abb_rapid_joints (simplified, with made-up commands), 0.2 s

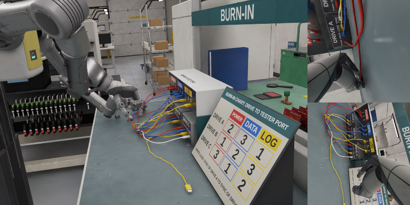R joints 77 68 -126 137 -7 -72 77, 509 -262 207, 34 -46 -82, 80 60 0, 15, tips 15 29 134, 16 73 136, 7 47 80, -11 44 71. L joints 12 41 -54 81 -43 -61 45, 591 421 12, 32 82 -48, -94 34 -5, 4, tips 16 -33 136, 18 -60 136, 7 -47 80, -11 -44 71. Torso joints 909. Base. Camera 458 -1206 523, 12 95 -28, 99 -15 -7
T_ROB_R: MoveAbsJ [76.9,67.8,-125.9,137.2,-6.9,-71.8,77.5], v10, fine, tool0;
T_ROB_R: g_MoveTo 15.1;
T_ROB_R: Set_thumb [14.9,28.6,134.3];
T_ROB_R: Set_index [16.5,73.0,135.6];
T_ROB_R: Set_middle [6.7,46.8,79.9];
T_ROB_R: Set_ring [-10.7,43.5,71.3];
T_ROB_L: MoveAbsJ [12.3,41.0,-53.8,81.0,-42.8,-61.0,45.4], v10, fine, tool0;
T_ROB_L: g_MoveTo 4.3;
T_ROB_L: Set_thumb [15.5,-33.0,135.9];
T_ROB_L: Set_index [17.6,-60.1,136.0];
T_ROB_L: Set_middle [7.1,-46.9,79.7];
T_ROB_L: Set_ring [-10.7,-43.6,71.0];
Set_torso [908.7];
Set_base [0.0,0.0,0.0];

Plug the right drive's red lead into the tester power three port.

T_ROB_R: MoveAbsJ [77.0,67.7,-125.9,137.2,-6.7,-71.7,77.4], v10, fine, tool0;
T_ROB_R: g_MoveTo 15.0;
T_ROB_R: Set_thumb [15.4,28.5,134.4];
T_ROB_R: Set_index [16.3,72.2,135.5];
T_ROB_R: Set_middle [6.6,46.5,79.8];
T_ROB_R: Set_ring [-10.6,43.5,71.4];
T_ROB_L: MoveAbsJ [12.3,40.9,-53.8,80.5,-42.9,-60.4,46.2], v10, fine, tool0;
T_ROB_L: g_MoveTo 0.0;
T_ROB_L: Set_thumb [16.5,-44.0,132.9];
T_ROB_L: Set_index [17.6,-56.2,134.0];
T_ROB_L: Set_middle [7.1,-47.0,79.6];
